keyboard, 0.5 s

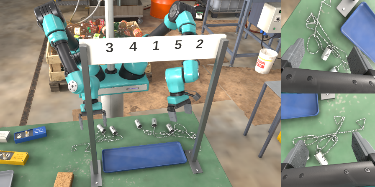R -182 821 845, 14 82 -55, -97 0 -25, 94. L 225 788 900, 23 90 -37, -76 -7 -64, 94. Camera 910, 3 60 80, 100 -4 0

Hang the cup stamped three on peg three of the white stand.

L> d40 f43 s23 i4 q42 j4
